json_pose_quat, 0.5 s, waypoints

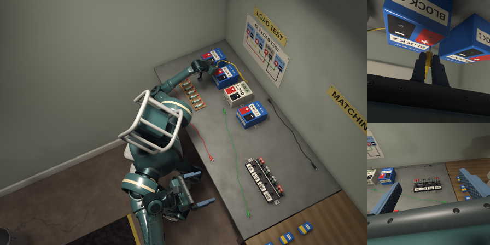R 336 -155 468, 71 64 -31, 70 -70 15, 110. L 120 701 134, 35 64 -68, -87 49 1, 13. Base. Camera 445 -419 1471, -25 44 -87, 93 35 -9
{"right": {"position": [0.336, -0.155, 0.468], "rotation": [0.165, -0.730, -0.350, -0.563], "gripper": 0.110}, "left": {"position": [0.120, 0.701, 0.134], "rotation": [0.342, -0.459, 0.793, 0.206], "gripper": 0.013}, "base": [0.000, 0.000, 0.000]}

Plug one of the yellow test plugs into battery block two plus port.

{"left": {"position": [0.121, 0.697, 0.117], "rotation": [0.340, -0.461, 0.794, 0.203], "gripper": 0.000}}
